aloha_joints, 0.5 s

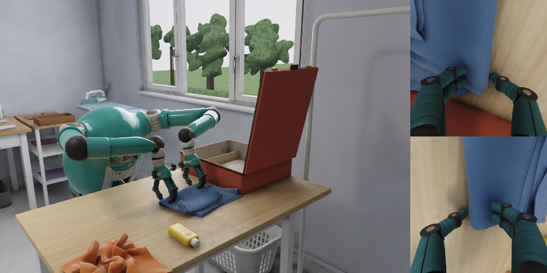R joints 118 53 -81 106 -97 81 -106, 530 -61 23, 20 2 -98, 97 11 20, 40, tips 0 -29 146, 12 28 146, -12 28 147. L joints 116 63 -80 115 -98 82 -96, 513 130 22, 20 3 -98, -97 -10 -20, 39, tips 0 28 145, 12 -28 147, -12 -28 146. Torso joints 334. Base. Camera 1547 -903 624, -66 71 -25, 73 68 -1
[2.017, 1.107, -1.401, 2.001, -1.710, 1.428, -1.667, 0.31, 0.000, 0.028, 0.145, 0.012, -0.028, 0.147, -0.012, -0.028, 0.146, 2.062, 0.921, -1.410, 1.846, -1.695, 1.407, -1.847, 0.32, 0.000, -0.029, 0.146, 0.012, 0.028, 0.146, -0.012, 0.028, 0.147, 0.334, 0.000, 0.000, 0.000]

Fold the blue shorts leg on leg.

[2.014, 1.101, -1.399, 1.974, -1.689, 1.428, -1.693, 0.22, 0.000, 0.022, 0.145, 0.012, -0.022, 0.147, -0.012, -0.022, 0.146, 2.060, 0.918, -1.411, 1.839, -1.694, 1.406, -1.851, 0.22, 0.000, -0.022, 0.145, 0.012, 0.021, 0.147, -0.012, 0.021, 0.147, 0.333, 0.000, 0.000, 0.000]
